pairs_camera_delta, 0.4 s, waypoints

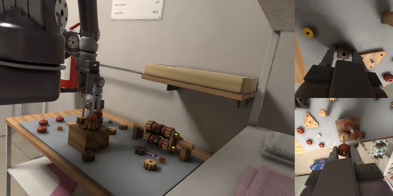R -254 -33 803, -14 97 19, 77 23 -59, 40. L -305 129 1109, -15 97 19, -59 6 -80, 56. Base. Camera 405, 14 -97 -19

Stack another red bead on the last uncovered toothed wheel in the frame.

R: position x=-1 y=+4 z=+2 grip=-2 | L: position x=+0 y=+0 z=+0 rotation rx=-0.3 ry=+0.5 rz=-0.3 | base forward=+0 left=+0 turn_left=+0.0
